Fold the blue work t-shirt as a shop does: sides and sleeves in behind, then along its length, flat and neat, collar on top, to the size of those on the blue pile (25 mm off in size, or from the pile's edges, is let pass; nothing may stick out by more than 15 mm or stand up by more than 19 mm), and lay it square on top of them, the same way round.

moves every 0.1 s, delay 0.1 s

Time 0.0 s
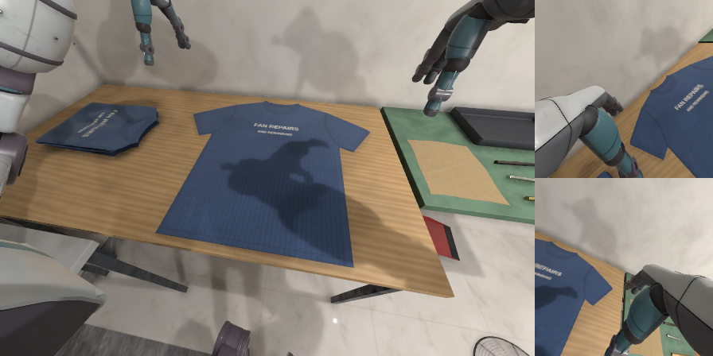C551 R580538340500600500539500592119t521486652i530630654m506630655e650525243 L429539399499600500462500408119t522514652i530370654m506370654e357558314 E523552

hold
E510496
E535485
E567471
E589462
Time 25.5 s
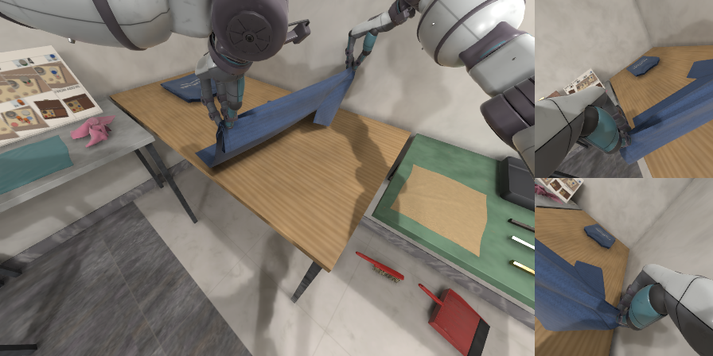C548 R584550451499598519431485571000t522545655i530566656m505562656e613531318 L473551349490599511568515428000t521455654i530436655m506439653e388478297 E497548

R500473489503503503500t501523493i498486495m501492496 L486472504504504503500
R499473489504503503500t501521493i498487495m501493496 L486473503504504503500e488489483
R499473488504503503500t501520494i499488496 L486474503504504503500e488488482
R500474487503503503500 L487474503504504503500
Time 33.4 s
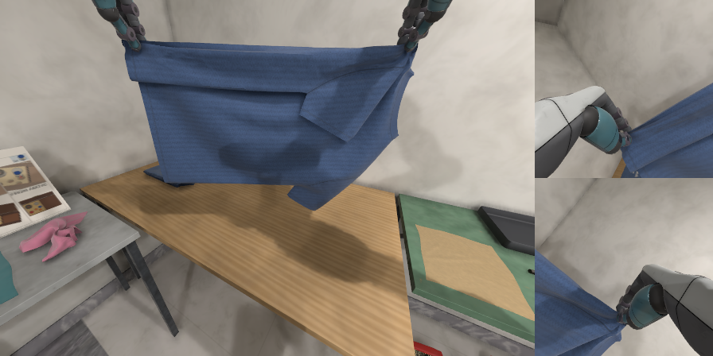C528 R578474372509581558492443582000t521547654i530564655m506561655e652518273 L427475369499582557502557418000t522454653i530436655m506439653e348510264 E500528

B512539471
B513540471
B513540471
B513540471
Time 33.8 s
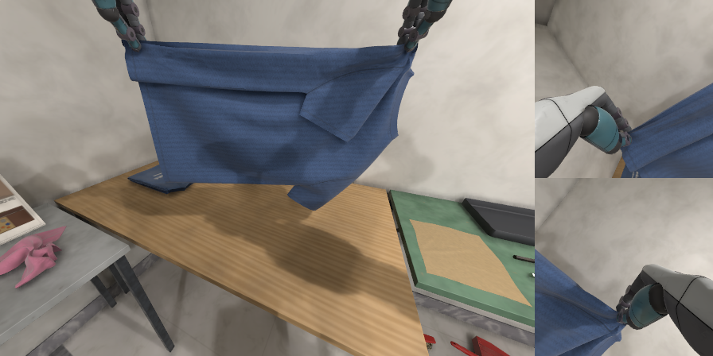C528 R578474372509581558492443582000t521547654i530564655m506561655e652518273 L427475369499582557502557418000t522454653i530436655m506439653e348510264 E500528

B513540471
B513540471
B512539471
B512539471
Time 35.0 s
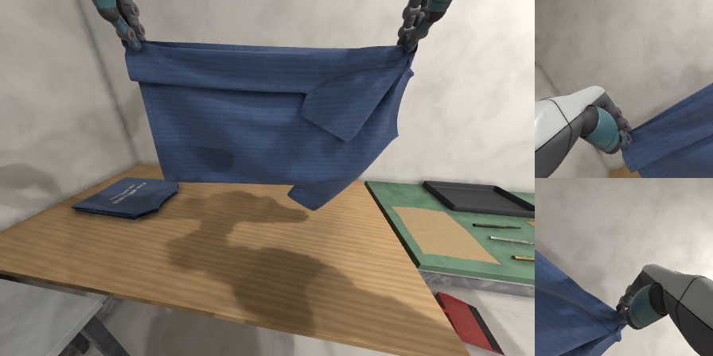C528 R578474372509581558492443582000t521547654i530564655m506561655e652518273 L427475369499582557502557418000t523454653i530436655m506440653e348510264 E500528

B509530478
B509528479
B508527480
B508525481
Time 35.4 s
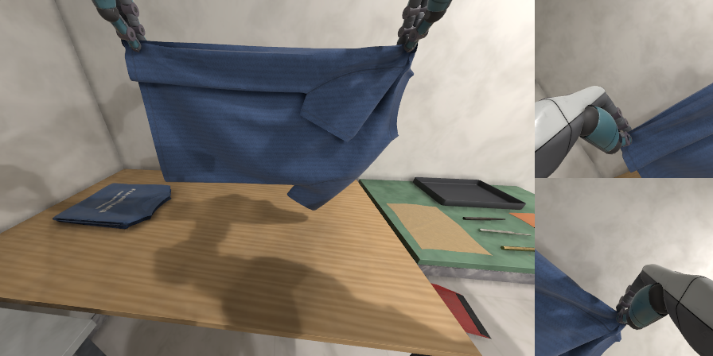C528 R578474372509581557492443582000t521547654i530564655m506561655e652518272 L427475369499582557502557418000t523454653i530436655m506440653e348510264 E500528

B507523483
B506521485
B506519486
B505517487
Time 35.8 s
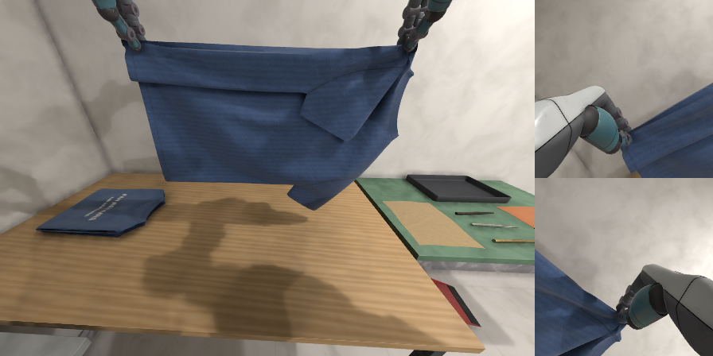C528 R578474372509581557492443582000t521547654i530564655m506561655e652518272 L427475369499582557502557418000t523454653i530436655m506440653e347510265 E500528

B505515489
B504513491
B503511492
B502508494
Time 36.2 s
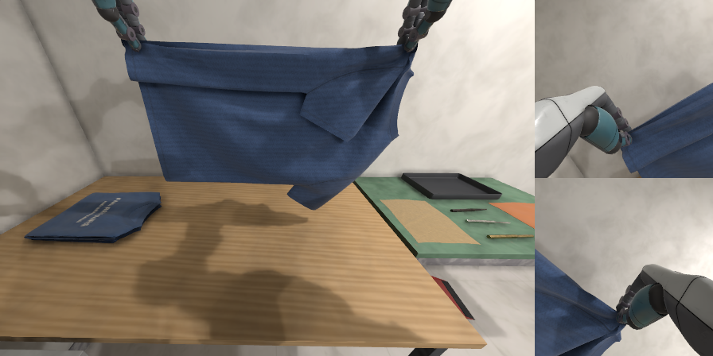C528 R578474372509581557492443582000t521547654i530564655m506562655e651518272 L427475369499582557502557418000t523454653i530436655m506440653e347510265 E500528

B502506496
B501504497
hold
hold
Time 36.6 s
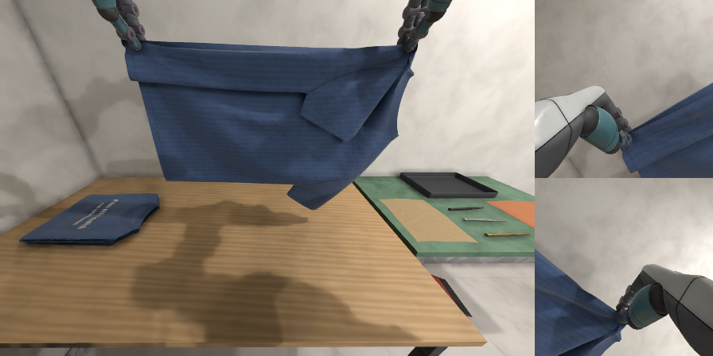C528 R578474372509581557492443582000t521547654i530564655m506562655e651518272 L427475369499582557502557418000t523454653i530436655m506440653e347510265 E500528

hold
hold
hold
hold
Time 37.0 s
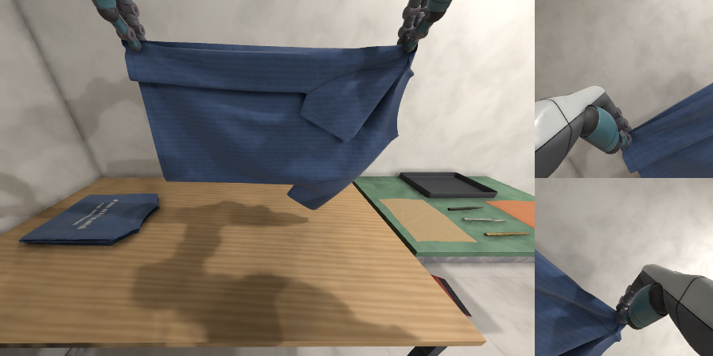C528 R578474372509581557492443582000t521547654i530564655m506562655e651518272 L427475369499582557502557418000t523454653i530436655m506440653e346510266 E500528

hold
hold
hold
E500504
E500520
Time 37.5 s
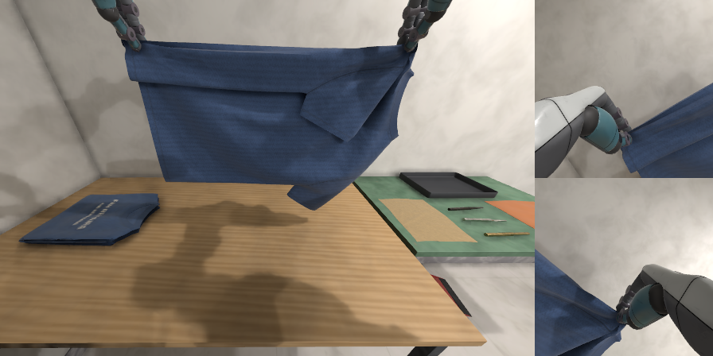C528 R578474372509581557492443582000t521547654i530564655m506562655e651518272 L427475369499582557502557418000t523454653i530436655m506440653e346510266 E500528

E500540
E500550
E500541
hold
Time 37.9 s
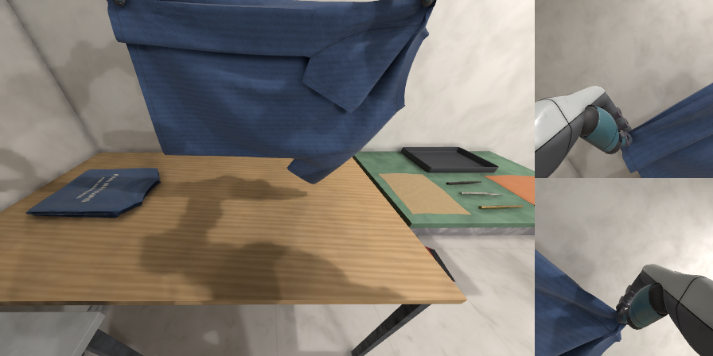C537 R578471373509581557492443582000t521547654i530564655m506562655e651514273 L427472371499582557502557418000t523454653i530436655m506440653e347507267 E500537

hold
hold
hold
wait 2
R500500496 L500500497
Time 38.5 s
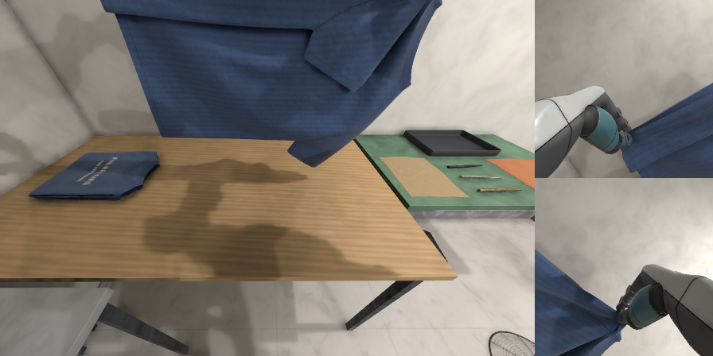C540 R578469374509581557492443582000t521547654i530564655m506562655e651513274 L427471371499582557502557418000t523454653i530436655m506440653e347505268 E500540

R500500492 L500499494
R500500488 L500499490501501500500
R500500486 L500500487
R500500483500501500500 L499501484
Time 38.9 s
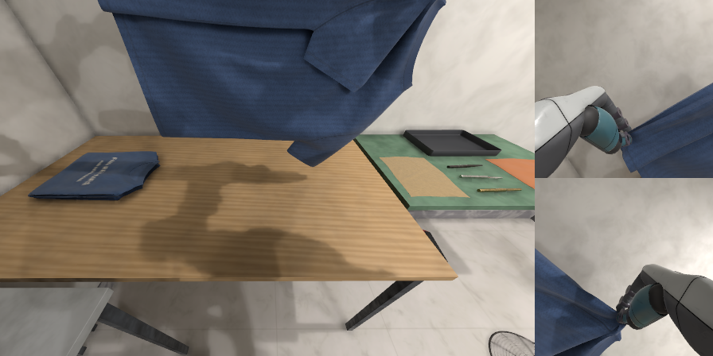C540 R578470370509581558492443582000t521547654i530564655m506562655e652514272 L427471368499582558501558418000t523454653i530436655m506440653e346506267 E500540

R500501480 L500501483
R500503479 L500502482
R500503479t502521493i499486495 L500503482
R500504481t502524492i499484494m501492496 L500504483499501501500
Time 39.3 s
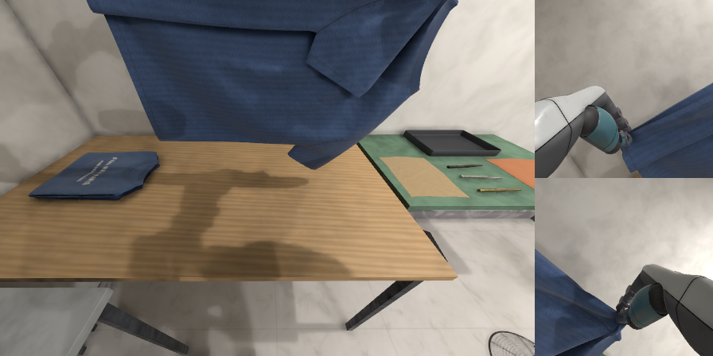C540 R578470362510581558492443582000t521547654i530564655m506562655e654514269 L427471361500582558501558418000t523454653i530436655m506440653e343507263 E500540

R500504483t503527490i498482493m501491495e506499489 L499504485e494501489
R500505485t503530488i497481492e506499489 L499505487e494501489
R500505486500501500500t503532486i497480491m501490494 L500505487
R500506488t504534486i497479491m501489494 L500506489500500500500
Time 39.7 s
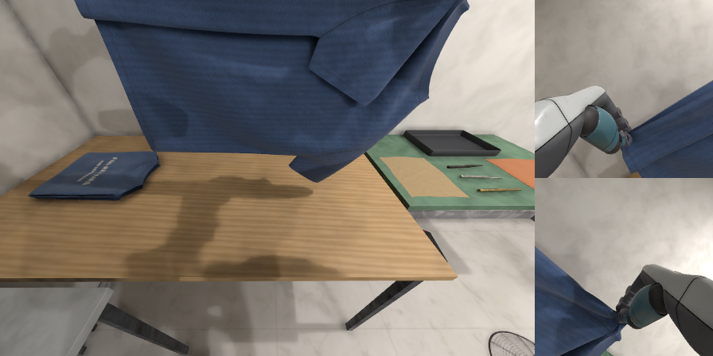C540 R578473355510581558493443582000t522547654i533562655m506561655e657515264 L427474355500582557500557418000t523454653i530436655m506440653e341508259 E500540

R500508491t502527489i495485493m500491495 L499508492
R500512493t501520493i496489495m499493496 L500511493
R501515494t501517494i496491496m499494497 L500515493
R501518495 L500518495
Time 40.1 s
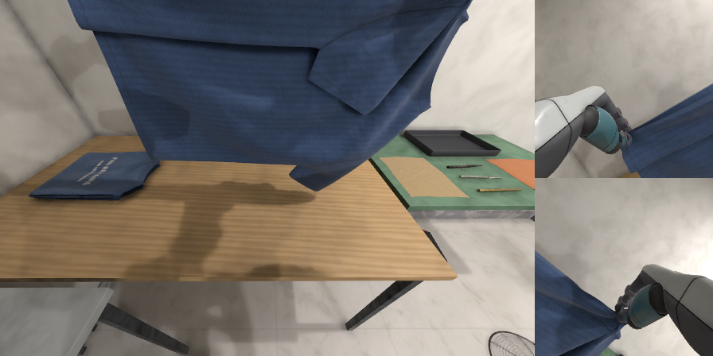C540 R578477351510581558493443582000t521548654i532563655m506562655e659517261 L427478351500582558500558418000t523454653i530436655m506440653e339510256 E500540

R500518496 L499518497
R500516499 L500516499
R500513503 L500513503
R500511507 L500511508
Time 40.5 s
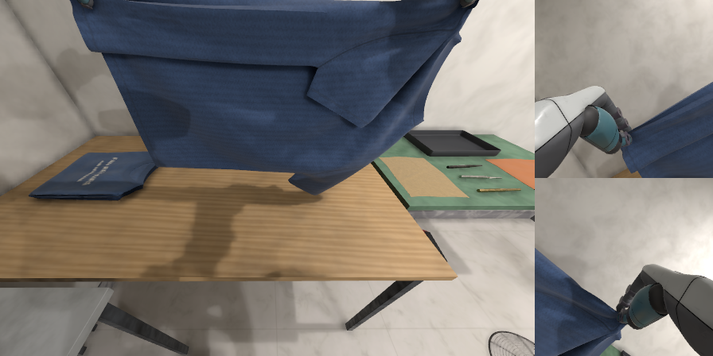C540 R578484350510581558493443582000t520548654i530563655m505562655e661520257 L427485350499582558500558418000t523454653i530436655m506440653e337514253 E500540

R500511511 L500510511
R500510515e500502501 L500511514e500503502
R501509517 L500510517e500501502
R501508518t503518494i499488495 L500508518
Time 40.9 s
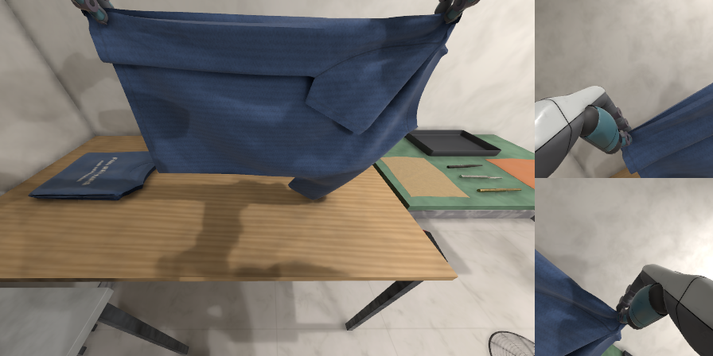C540 R578489355510581557493443582000t520548654i530563655m505562655e661521257 L427490355500582557500557418000t523454653i530436655m506440653e337515254 E500540

R500508519t503517495i499489496 L500508519
R500509520 L500509520
R500509519 L499509519
R500509517 L500509517
